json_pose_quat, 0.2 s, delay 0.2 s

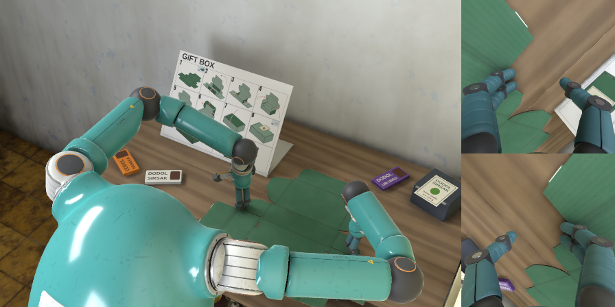R 525 -396 791, 24 -25 -94, -66 67 -34, 70, tips 0 -44 146, 12 43 146, -12 43 146. L 525 37 791, 25 23 -94, 66 67 34, 70, tips 0 44 146, 12 -44 147, -12 -43 147. Base. Camera -581 -607 2032, 65 39 -65, 52 -86 0
{"right": {"position": [0.525, -0.396, 0.791], "rotation": [0.065, -0.375, 0.911, -0.162], "gripper": 0.070, "thumb": [0.000, -0.044, 0.146], "index": [0.012, 0.043, 0.146], "middle": [-0.012, 0.043, 0.146]}, "left": {"position": [0.525, 0.037, 0.791], "rotation": [0.071, 0.376, 0.911, 0.156], "gripper": 0.070, "thumb": [0.000, 0.044, 0.146], "index": [0.012, -0.044, 0.147], "middle": [-0.012, -0.043, 0.147]}, "base": [0.000, 0.000, 0.000]}

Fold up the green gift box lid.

{"right": {"position": [0.523, -0.396, 0.809], "rotation": [0.064, -0.376, 0.910, -0.163], "gripper": 0.072, "thumb": [0.000, -0.045, 0.146], "index": [0.012, 0.044, 0.147], "middle": [-0.012, 0.044, 0.147]}, "left": {"position": [0.524, 0.037, 0.790], "rotation": [0.071, 0.376, 0.910, 0.158], "gripper": 0.071, "thumb": [0.000, 0.045, 0.146], "index": [0.012, -0.046, 0.147], "middle": [-0.012, -0.043, 0.146]}}
